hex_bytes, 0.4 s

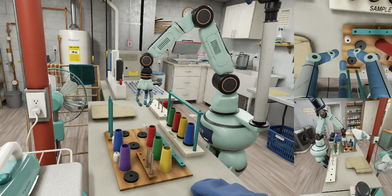R 5 362 1063, 0 100 0, -17 0 -99, 24, tips 0 -20 147, 17 10 147, -18 10 146. Base. Camera 525, 2 29 96, 100 -5 0

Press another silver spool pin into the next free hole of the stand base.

85FCDE7D280F7F77AED39800800800800800800800800800800800800
